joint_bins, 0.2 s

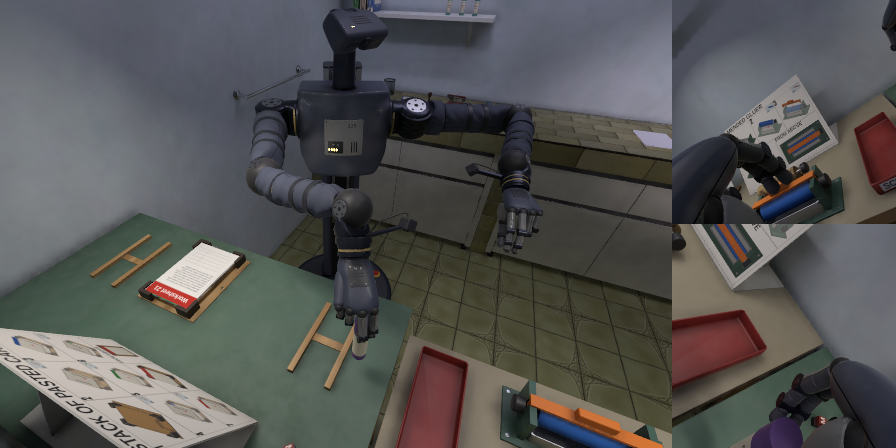R joints 83 -1 -65 48 44 -75 42, 730 18 985, 0 0 -100, 100 6 0, 24, tips 15 28 124, 24 67 125, 6 67 125, -11 43 56, -22 42 51. L joints 67 91 -70 120 54 -22 38, 547 363 1022, 51 -14 -85, -82 22 -53, 60, tips 15 -9 125, 24 -84 125, 7 -84 126, -10 -40 66, -21 -39 59. Torso joints 648. Base. Camera 1094 -41 1506, -79 2 -61, 2 100 1

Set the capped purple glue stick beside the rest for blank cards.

128 129 128 129 128 128 128 24 128 128 128 128 128 128 128 128 128 128 128 128 128 128 128 128 127 128 128 127 127 129 159 128 128 128 128 128 128 128 128 128 128 128 128 128 128 128 128 130 128 138
